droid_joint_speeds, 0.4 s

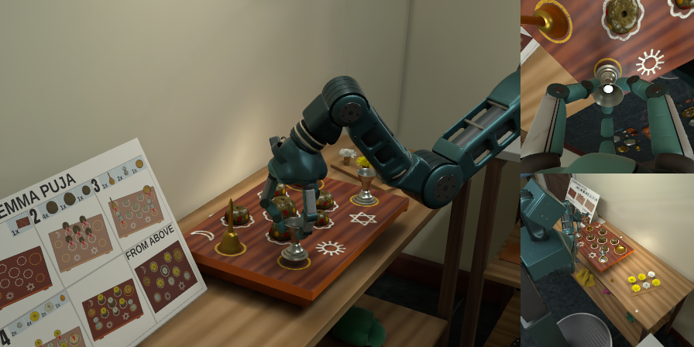R joints -59 50 89 -22 -103 -157, 393 445 138, 0 0 -100, -91 -42 0, 27, tips 0 -20 152, 20 11 151, -20 11 152. Torso joints 511. Base. Camera -166 1531 763, 46 -79 -40, -86 -51 3

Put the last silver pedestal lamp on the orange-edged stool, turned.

[0.00, -0.07, -0.01, 0.01, 0.08, 0.03, 0.92, 0.000, -0.009, 0.004, 0.013, 0.007, 0.006, -0.015, 0.006, 0.007, 0.000, 0.000, 0.000, 0.000]
